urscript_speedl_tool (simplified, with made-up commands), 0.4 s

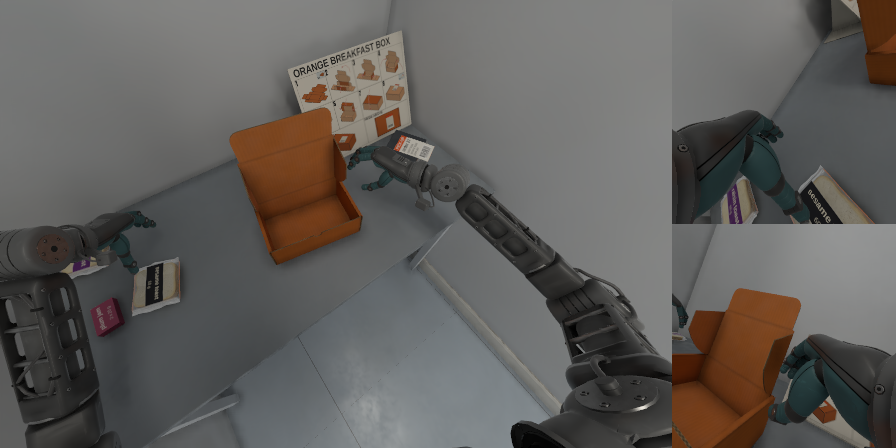R 62 491 426, -64 74 19, -54 -61 58, 50, tips 15 14 124, 21 79 125, 4 79 126, -13 80 121. L -457 517 236, -9 100 -2, 9 -1 -100, 96, tips 15 13 123, 21 -106 124, 4 -106 125, -12 -107 122. Base. Camera 1435, 0 87 49, 100 0 0

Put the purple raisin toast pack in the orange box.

right: speedl(in_tool([0.000, 0.000, 0.000, 0.00, 0.00, 0.00]), a=5)
right: rq_move(122)
right: set_thumb([0.000, 0.000, 0.000])
right: set_index([0.000, 0.000, 0.000])
right: set_middle([0.000, 0.000, 0.000])
right: set_ring([0.000, 0.000, 0.000])
left: speedl(in_tool([-0.238, -0.047, 0.040, -0.01, -0.09, -0.31]), a=5)
left: rq_move(0)
left: set_thumb([0.000, 0.000, 0.000])
left: set_index([0.000, 0.000, 0.000])
left: set_middle([0.000, 0.000, 0.000])
left: set_ring([0.000, 0.000, 0.000])
set_base([0.000, 0.000, 0.000])
